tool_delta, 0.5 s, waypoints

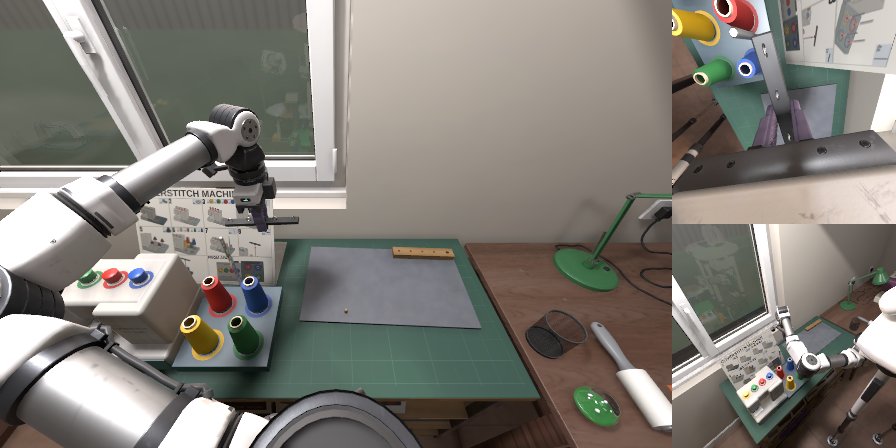R -172 380 428, 1 100 0, -4 0 100, 19. Base. Head 0 42. Camera 660, 0 67 74, 100 0 0

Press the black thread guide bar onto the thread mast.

R596489475500501504481 B500500500
